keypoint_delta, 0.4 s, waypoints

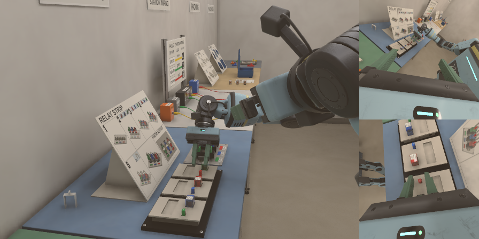R 55 462 1075, -17 73 -66, -97 -1 23, 28. L 137 117 507, -11 34 93, 93 -29 21, 110. Base. Camera 542, -1 28 96, 100 3 0

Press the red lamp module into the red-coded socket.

R501504498501502501501502501 L500500500 B500500500
